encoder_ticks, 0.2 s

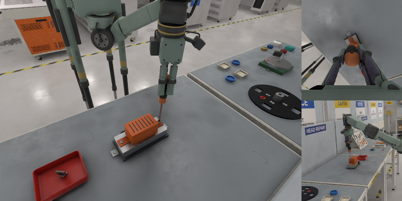R joints -49 117 76 89 62 103 -107, 722 -15 225, 0 0 -100, 87 -49 0, 31. Torso joints 605. Base. Camera 1000 -266 499, -60 44 -67, 56 83 4
1492,3380,2915,3060,2757,3216,831,31,605,0,0,2048

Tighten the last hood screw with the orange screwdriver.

1494,3367,2911,3064,2768,3221,686,0,604,0,0,2048
